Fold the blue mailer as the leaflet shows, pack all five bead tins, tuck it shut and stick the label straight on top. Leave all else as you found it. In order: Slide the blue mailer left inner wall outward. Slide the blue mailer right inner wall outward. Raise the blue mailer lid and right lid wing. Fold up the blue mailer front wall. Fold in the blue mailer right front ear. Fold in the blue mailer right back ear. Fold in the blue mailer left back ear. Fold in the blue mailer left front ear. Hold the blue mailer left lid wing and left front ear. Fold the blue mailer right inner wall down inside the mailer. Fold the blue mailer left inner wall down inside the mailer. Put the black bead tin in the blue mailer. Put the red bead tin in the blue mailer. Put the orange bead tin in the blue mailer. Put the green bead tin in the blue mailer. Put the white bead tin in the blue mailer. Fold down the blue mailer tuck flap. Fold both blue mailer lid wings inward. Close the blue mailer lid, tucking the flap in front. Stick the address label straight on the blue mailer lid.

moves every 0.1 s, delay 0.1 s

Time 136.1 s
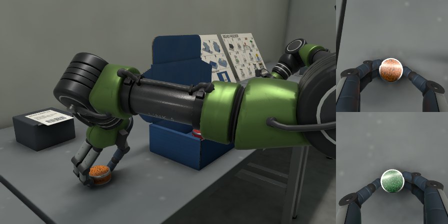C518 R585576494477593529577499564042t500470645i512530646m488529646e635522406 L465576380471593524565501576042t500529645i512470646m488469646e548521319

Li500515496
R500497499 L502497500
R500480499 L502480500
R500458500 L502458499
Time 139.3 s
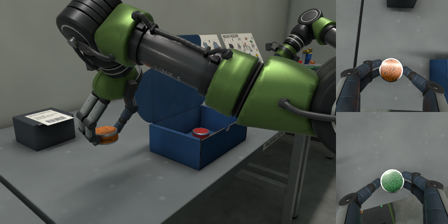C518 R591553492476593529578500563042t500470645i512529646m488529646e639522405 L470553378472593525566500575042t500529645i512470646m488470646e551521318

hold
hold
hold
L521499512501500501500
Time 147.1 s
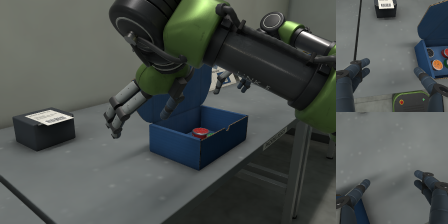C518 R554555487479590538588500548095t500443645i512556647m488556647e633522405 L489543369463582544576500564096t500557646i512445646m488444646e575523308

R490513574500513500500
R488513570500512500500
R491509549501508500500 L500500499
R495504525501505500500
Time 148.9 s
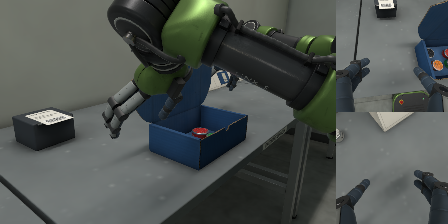C518 R548560516486590542595500533095t500443645i512556647m488556647e620514427 L488543369463582544576500565096t500557646i512445646m488444646e574523309

B544486526
B551483529
B556482532
B558481533
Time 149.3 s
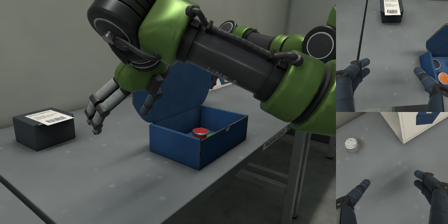C518 R527560526483590540592500539095t500443645i512556647m488556647e605514442 L477543375460582541571500570096t500557646i512445646m488444646e567523321

B556482533
B551483531
B544485527
B536488521
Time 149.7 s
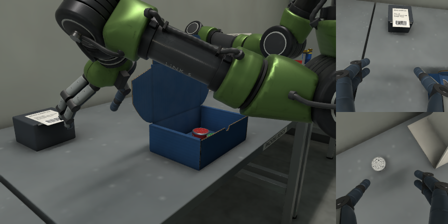C518 R497561538480590538588500547095t500443645i512556647m488556647e583514460 L461544382456582537565500576096t500557646i512445646m488444646e556523336

B525492514
B513496507
hold
R502497497
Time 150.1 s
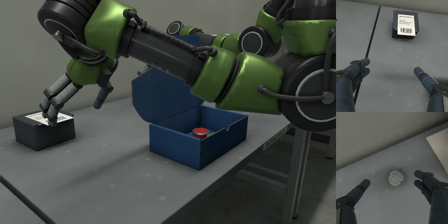C518 R482561542478590537586500551095t500443645i512556647m488556647e572514468 L453544385455582535561500579096t500557646i512445646m488444646e551523344

hold
hold
hold
hold
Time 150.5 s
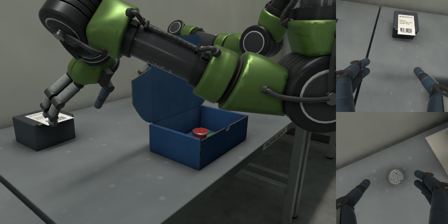C518 R483560541478590538586500551095t500443645i512556647m488556647e572514468 L454543384454582536561500579096t500557646i512445646m488444646e551523343

L501499500
hold
hold
hold
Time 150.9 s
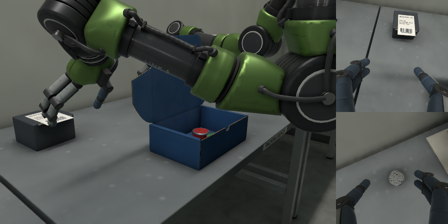C518 R483560541478590538586500551095t500443645i512556647m488556647e571514468 L453543385455582535561500579096t500557646i512445646m488444646e550523344

hold
hold
R504517505497500498500t500506500i500495500m500494500
R507533509494499497500t500512500i500488500m500488500
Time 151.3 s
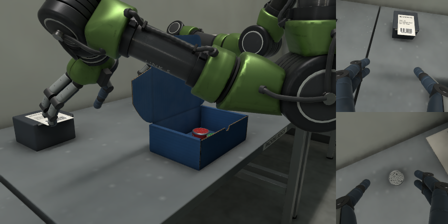C518 R483560541478590538586500551095t500443645i512556647m488556647e571514468 L453543385455582535561500579096t500557646i512445646m488444646e550523344

R508545509494499497500t500512500i500488500m500488500
R505542505t500512500i500488500m500488500
R503528501t500512500i500488500m500488500
R502514499t500512500i500488500m500488500
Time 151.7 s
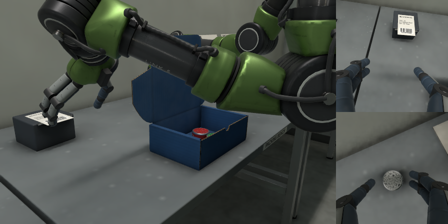C518 R484573544480593532585500552070t500456645i512543647m488543647e569512473 L453543385455582535561500579096t500557646i512445646m488444646e550523344

R501503499500500500500t500511500i500488500m500488500
Rt500504500i500497500m500496500
Rt500513497i500490498m500487498
Rt500523492i500483495m500480495
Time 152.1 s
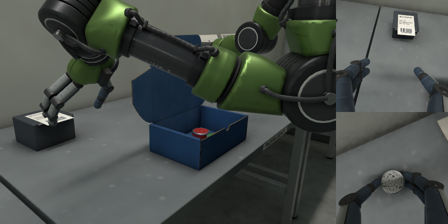C518 R485576544481593532585500552047t500468646i512531647m488534646e569512473 L454543385455582535561500579096t500557646i512445646m488444646e550523344

Rt500523492i500481495m500479496
Rt500521493
Rt500519494m500481496
Rt500518495i500482496
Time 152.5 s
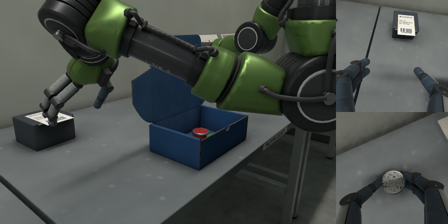C518 R485576544481593532585499552042t500472644i512530646m488532646e569512473 L454543385455582535561500579096t500557646i512445646m488444646e550523344

R500501498i500483496m500482497
Rt500517495
Ri500484496m500483497
Rt500516495
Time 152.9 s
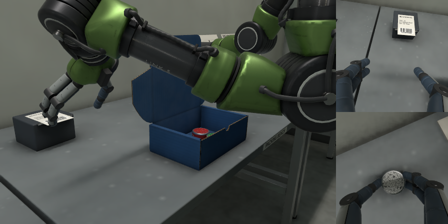C518 R485576544481593532585499552042t500472644i512530646m488532646e569512473 L454543385455582535561500579096t500557646i512445646m488444646e550523344

Rm500484497
Rt500516496i500485497
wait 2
R500480499
R500458499
R500435500
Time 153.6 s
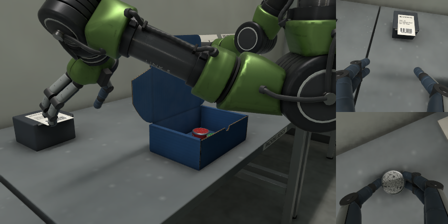C518 R485576544481593532585500552042t500471645i512530647m488531646e569512473 L454543385455582535561500579096t500557646i512445646m488444646e550523344

R502431499t500515496i500487497m500486497
R502449498
R501473499t500514496m500487497
Ri500488497
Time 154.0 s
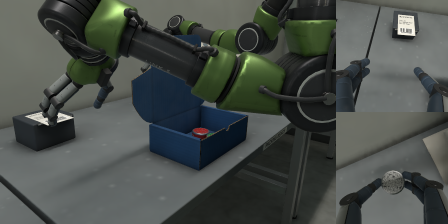C518 R485554544480593532585500552042t500471645i512530647m488531646e569512473 L454543385455582535561500579096t500557646i512445646m488444646e550523344

hold
hold
hold
hold
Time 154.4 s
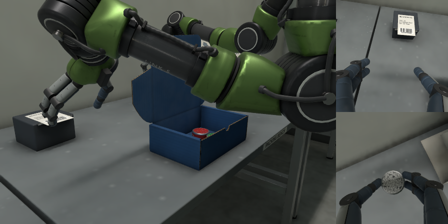C518 R484553544481593532585500552042t500471645i512530646m488531646e569512473 L453543385455582535561500579096t500557646i512445646m488444646e550523344

R502498499
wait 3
R501498499 L501499499
R501493499e499494500 L501494499e499495500
R501486499e499487500 L501487499e499487500
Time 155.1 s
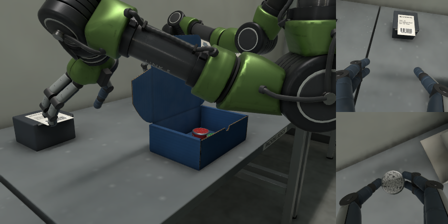C518 R485553544481593532585500552042t500471645i512530646m488531646e569512473 L453543385455582535561500579096t500557646i512445646m488444646e550523344

R500479499e499479501 L501480499e499480500
R501479499e499478501 L501479499e499479500
R501484499e499484501 L501485499e499484500
hold
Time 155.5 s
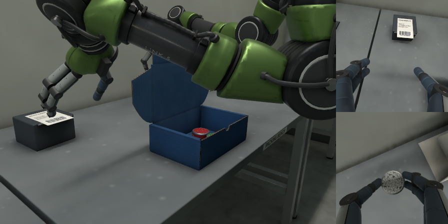C518 R485547544481593532585500552042t500471645i512530646m488531646e569507473 L454538385455582535561500579096t500557646i512445646m488444646e550517344

hold
L500499500
hold
hold
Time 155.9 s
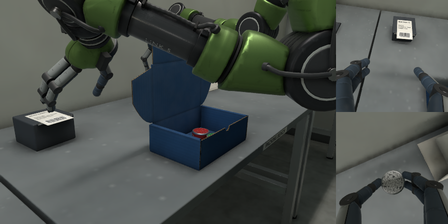C518 R485545544481593532585500552042t500471645i512530646m488531646e569505473 L454536385455582535561500579096t500557646i512445646m488444646e551515344

hold
B497501499
B488503495
B475507489
B462511484
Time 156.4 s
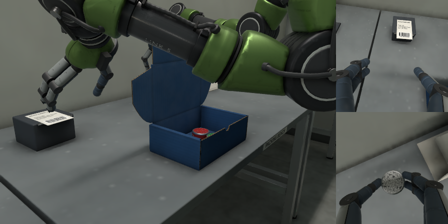C518 R486546544481593532586500552042t500471645i512530646m488531646e571505472 L454537385455582535562500579096t500557646i512445646m488444646e551516343

R504495496 B452514480
B444516477
B438518474
B435519473
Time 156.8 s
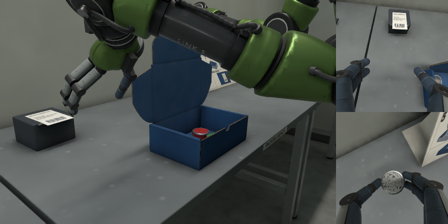C518 R509545535482593533588500547042t500471645i512530646m488531646e590505459 L469536378457582538566500575096t500557646i512445646m488444646e563515331

B435519472
B438518473
B443517475
B450515479
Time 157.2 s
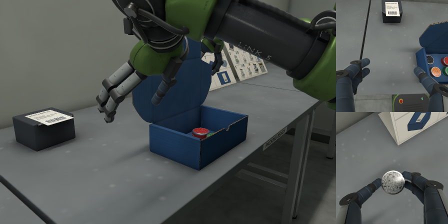C518 R540545521485593534592500540042t500471645i512530646m488531646e614505439 L488536368460582541571500570096t500557646i512445646m488444646e578516314

B460512483
B471508488
B484504493
hold
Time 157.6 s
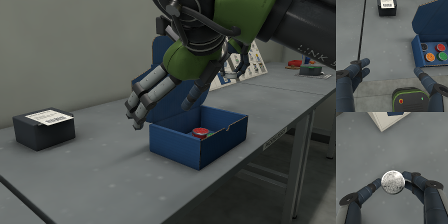C518 R560545510487593535594500535042t500471645i512530646m488531646e629505425 L500536359462582544575500566096t500557646i512445646m488444646e586516301

hold
hold
hold
hold
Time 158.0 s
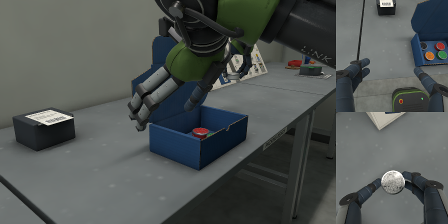C518 R561546510487593535594500535042t500471645i512530646m488531646e631505424 L500536360462582543575500566096t500557646i512445646m488444646e587516301

hold
hold
hold
hold
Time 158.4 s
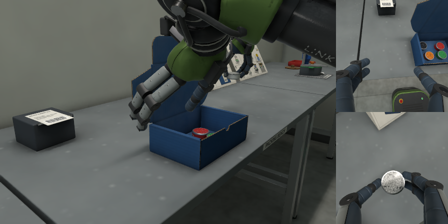C518 R561545509487593535594500535042t500471645i512530646m488531646e631505424 L500536359462582544575500566096t500557646i512445646m488444646e588516300

hold
hold
hold
R492509475501495500500
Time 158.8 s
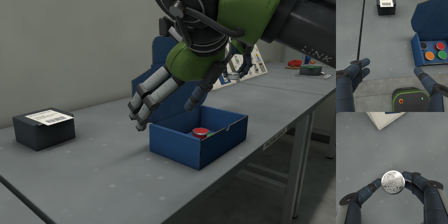C518 R561545510487593535594500535042t500471645i512530646m488531646e631505424 L500536360462582543575500566096t500557646i512445646m488444646e587516300

R483518452501490501500
R474521431501486501500
R471514426502486502500
R468507425502486501500
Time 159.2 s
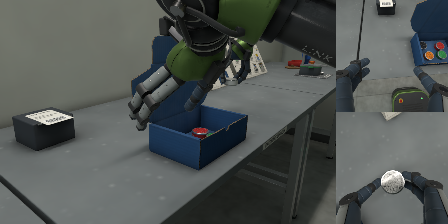C518 R557550498483592534590500543042t500471645i512530646m488531646e632508416 L500536360462582543575500566096t500557646i512445646m488444646e587516300

R467504425502485501500
R466501425501485501500
R467501425501485502500
R467501425501485502500
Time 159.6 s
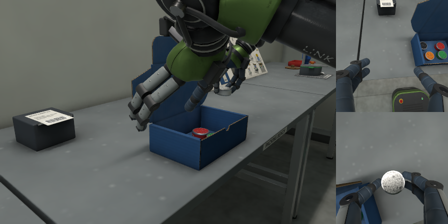C518 R545552472477591534582500558042t500471645i512530646m488531646e635512404 L500536359462582543575500566096t500557646i512445646m488444646e587516300

R467500425501485502500
R467500425501485501500
R469500430501486501500
R478500450501490501500
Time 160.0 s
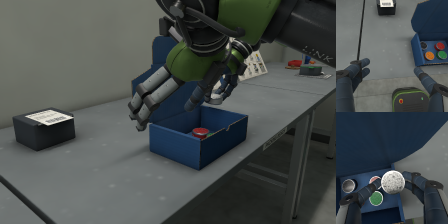C518 R533552446470590530570500571042t500471645i512530646m488531646e636513397 L500536359462582543575500566096t500557646i512445646m488444646e587516300

R489500474
hold
hold
hold
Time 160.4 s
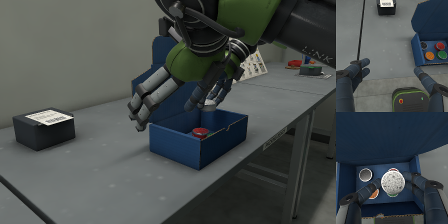C518 R528553433467590529564499577042t500471645i512530646m488531646e635513395 L500536359462582543575500566096t500557646i512445646m488444646e587516300

hold
hold
hold
hold
Rt500513497i500487497m500486497
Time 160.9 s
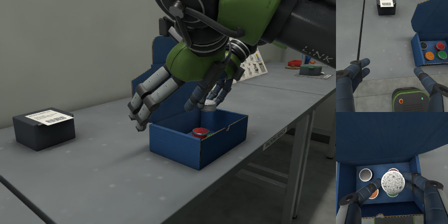C518 R528553434466590528564500577042t500471645i512529647m488531646e635513395 L500536359462582543575500566096t500557646i512445646m488444646e587516300

hold
R501499500
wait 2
R498513504498500498500i500488497m500487497
R496526507496501496500
R494538509496501495500t500513497
R494540507497501496500i500489497
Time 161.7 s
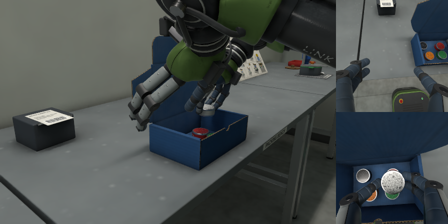C518 R527558435469591526564500577042t500471645i512529646m488531646e634513396 L500536359462582543575500566096t500557646i512445646m488444646e587516300

R496534504
R499524501499500500500
R501512500
hold
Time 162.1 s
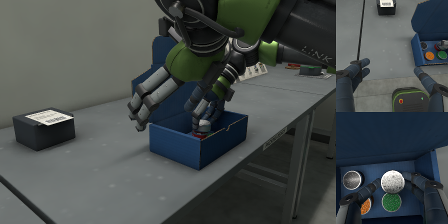C518 R525569437472593524565500576042t500471645i512529646m488530646e630512398 L500536359462582543575500566096t500557646i512445646m488444646e587516300

hold
hold
hold
hold
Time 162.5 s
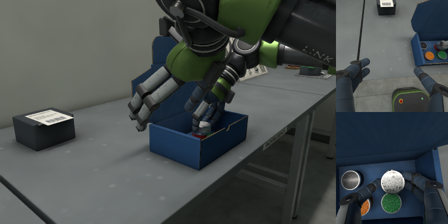C518 R525570437471593524565500576042t500470645i512529646m488530646e630512398 L500536359462582543575500566096t500557646i512445646m488444646e587516300

Rt500510498i500492498m500490498 L511504515508505507500t500496500i500505500m500505500
Rt500503499i500497499m500497499 L522509531516510514500t500489500i500512500m500513500
Rt500499500i500501500m500501500 L532513543522514520500t500489500i500512500m500513500
Rt500498500i500502500m500502500 L533513545524514522500t500489500i500512500m500513500
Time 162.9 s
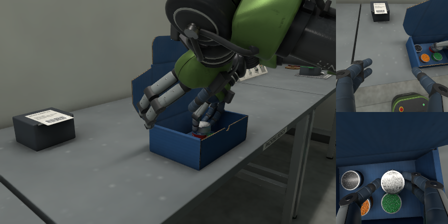C518 R525570437471593524565500576044t500469645i512530646m488531646e630512398 L504538366459573554579500561081t500550646i512452646m488452646e591515299

Rt500497500i500503500m500503500 L533513546525515522500t500489500i500512500m500512500
R501496499t500496500i500504500m500504500 L532514546525515522500t500488500i500512500m500512500
R503477497501500501500t500495500i500505500m500505500 L531514547525515522500t500488500i500512500m500512500
R506456494503499502500t500496500m500503500 L530513544523514521500i500506500m500501500
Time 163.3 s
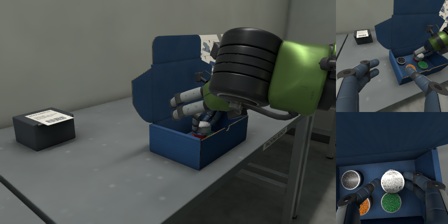C518 R525569436471593524565500576051t500466645i512533646m488535646e630512398 L515542382455543578588507547053t500536646i512466647m488466646e601513293

R511443491509494503500i500503500 L521509531517510515500t500492498i500506499m500506499
R513443488516488502500 Lt500497500i500503500m500503500
R513449487523481499500 L504500504t500493498i500505499m500506499
R509453489529475496500 Lt500484495i500512497m500512497
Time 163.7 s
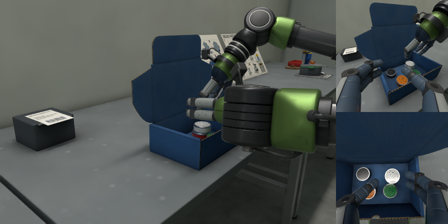C518 R528552434466588532558493581057t500463645i512537646m488537646e635513395 L521545393459521589591514539039t500528645i512473646m488472646e600513291

R507455491532471494500 Lt500498500i500502500m500502500
R506456492533470493500 Lt500505502i500497501m500498501
R506457492533470493500 Lm500495502
R507457492532470493500 Li500497501
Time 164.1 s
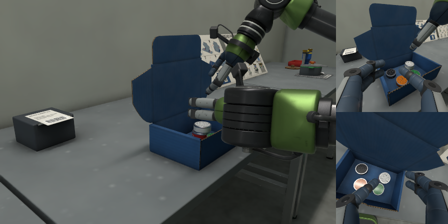C518 R531536431457575550528458586057t500463645i512537646m488537646e637514392 L521545393459521589591513539032t500525645i512476646m488476646e600514291

R507457492532470493500
R507457493533470493500
R507457494533470493500
R507457494533470493500
